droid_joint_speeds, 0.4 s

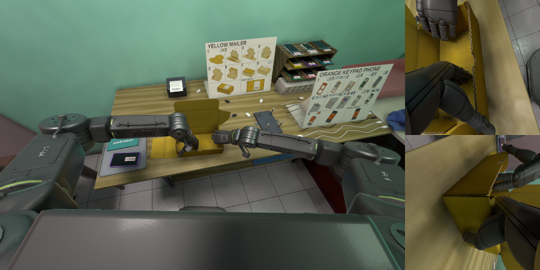R joints 53 47 -89 108 39 -30 -30, 477 -82 23, 59 -2 -80, -8 99 -8, 7, tips 15 31 103, 18 51 104, 3 52 105, -10 51 102, -23 49 91. L joints 67 35 -96 110 59 -69 29, 398 72 35, -26 33 -91, -57 70 43, 81, tips 13 11 103, 17 -89 104, 3 -88 106, -10 -90 102, -23 -86 87. Torso joints 753. Base. Head 1 57. Camera 121 0 610, 54 1 -84, 1 -100 0

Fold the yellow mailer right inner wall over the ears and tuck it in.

[0.00, 0.00, 0.00, 0.00, 0.00, 0.00, 0.00, 0.96, 0.003, 0.010, -0.002, -0.002, 0.000, 0.002, -0.001, -0.005, -0.002, 0.000, -0.010, 0.002, 0.000, 0.000, 0.003, 0.00, 0.00, 0.00, 0.00, 0.00, 0.00, 0.00, 0.00, 0.000, 0.000, 0.000, 0.000, 0.000, 0.000, 0.000, -0.003, 0.000, 0.000, 0.000, 0.000, 0.000, 0.000, 0.000, 0.000, 0.000, 0.000, 0.000, 0.00, 0.00]
